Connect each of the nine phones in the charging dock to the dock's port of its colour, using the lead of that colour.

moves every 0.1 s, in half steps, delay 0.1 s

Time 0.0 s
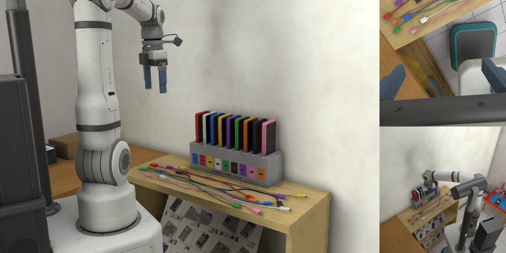C514 R475551572500600499547500412110e450478485

hold
R500504500
R500514500e500514500
R500528500e500530500
R500542500e500544500
R500550500e500546500
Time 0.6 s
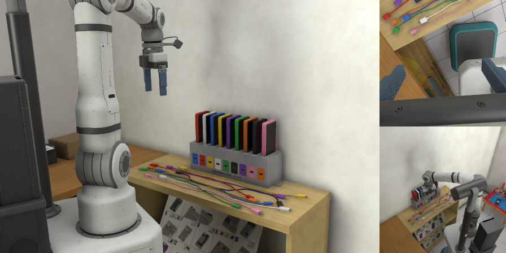C514 R475555572500600499547500412110e450483485

R500556500e499546502
R500550500e500546500
R500548500e500546500
R500546500e500546500
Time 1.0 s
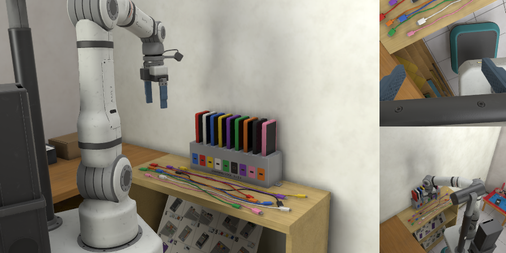C514 R475565572500600499547500412110e451492485

R500546500e500546500
R500546500e500546500
R500544500e500546500
R500542500e500546500
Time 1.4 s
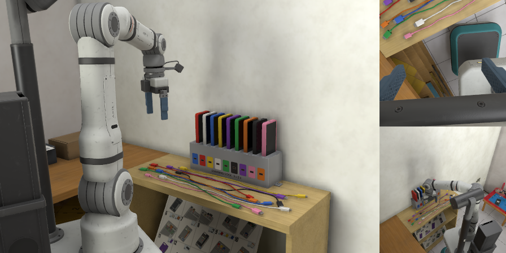C514 R475575572500600499547500412110e451501485

R500544500e500546500
R500546500e500546500
R500540500e499546497
R500526500e499540497
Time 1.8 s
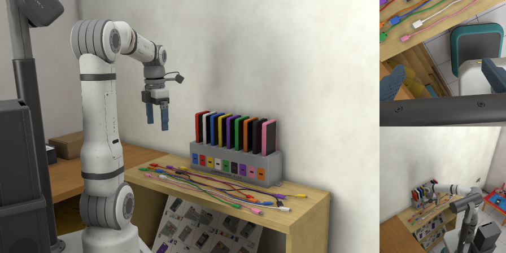C514 R475582572500600499547500412110e451508485

hold
R500502500
hold
hold
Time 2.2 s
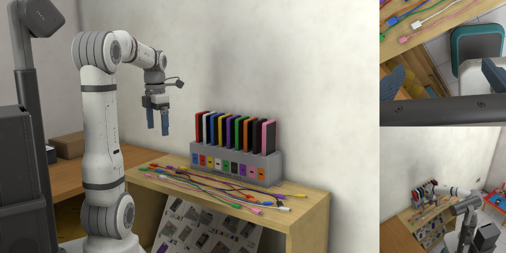C514 R475586572500600500547500412110e450513485

hold
hold
R506504494500494500460
R515510490502488501460
R529518480503476499460
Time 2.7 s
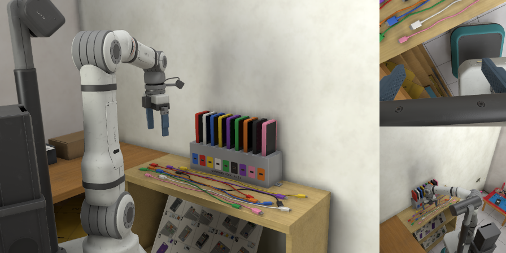C514 R475586572500600499549500413109e450513484

R540524474503468499460
R545528468504462497460
R545528468504460500460
R548528467504458500460
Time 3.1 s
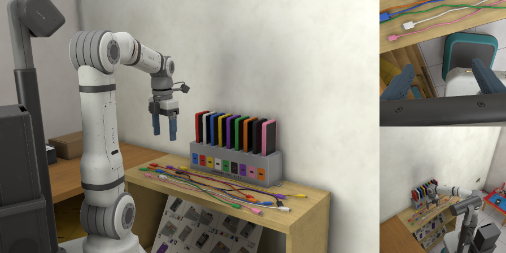C514 R483591567500600502567502426074e450513481

R548528467503458499460
R548530467504458497460
R545528468504460497467
R544528470505460498500
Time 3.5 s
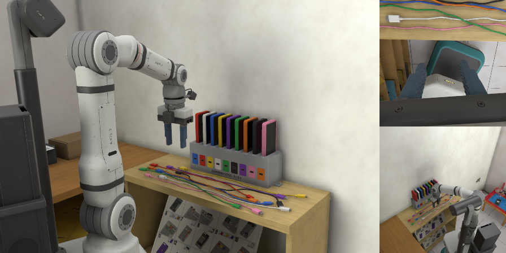C514 R492597560499600505586504448038e449513480

R544528470504458500500
R545528468503458499500
R545528468504460497500
R542528469504460497500
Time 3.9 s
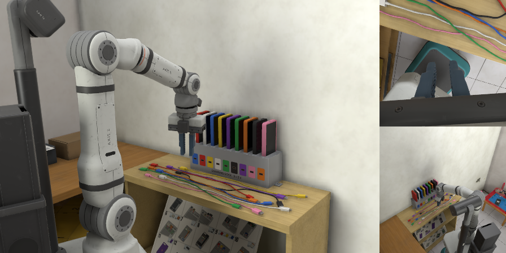C514 R501603554497600507597505474018e450513481

R542528469505458498500
R542528469503458499500
R545528468503460499500
R543528467503460499500
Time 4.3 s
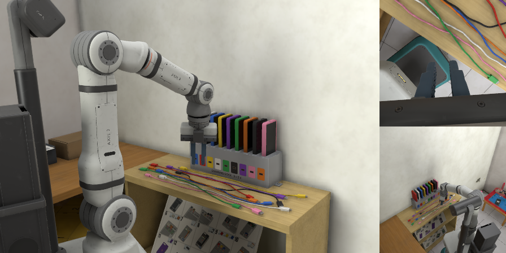C514 R509608548495599510600505503018e452513483

R543528467505458498500
R543528467505458498500
R545528468504458497500
R545528468503460499500
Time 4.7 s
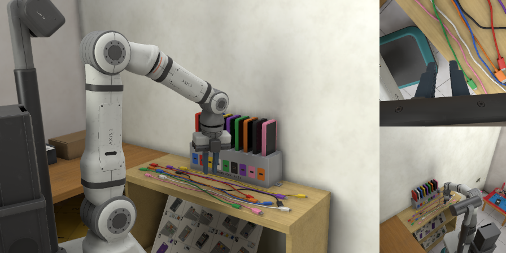C514 R518614541492599511595504531018e457514486

R543528467503460499500
R544528465504460500500
R546528466504458497500
R545528468504460497500
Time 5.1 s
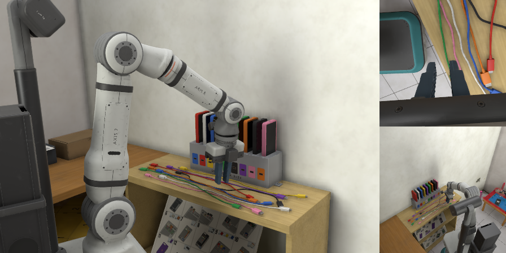C514 R527619534489599512583503556018e465515489

R541526468504462497500
R532520475503470499500
R521514482503480499500
R510506494500490500500
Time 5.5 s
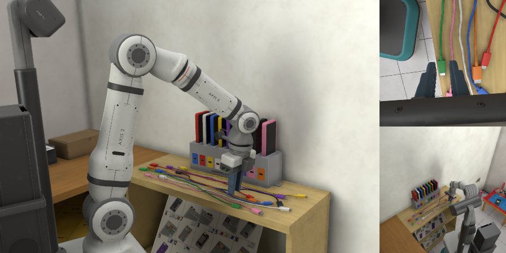C514 R534624529487598511567500574018e472516490

R504502497
hold
hold
R498516499500504500500
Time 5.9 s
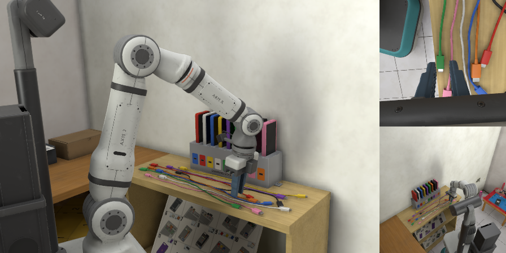C514 R535625528487598511565500576018e472516491

R495532497500508500500
R495542497500510500500
R496542495501508498500
R497536496
